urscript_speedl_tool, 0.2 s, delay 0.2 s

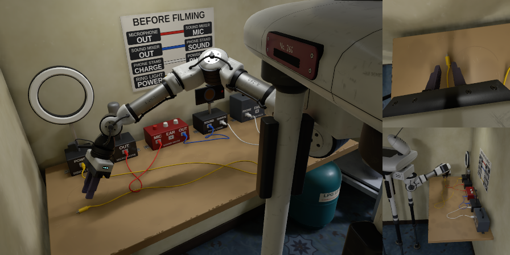R -357 520 658, -41 85 -33, -60 2 80, 27. Base. Camera 583, -3 44 90, 100 7 0

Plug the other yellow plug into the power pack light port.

speedl(in_tool([0.000, 0.000, 0.000, 0.00, 0.00, 0.00]), a=5)
rq_move(193)
set_base([0.000, 0.000, 0.00])
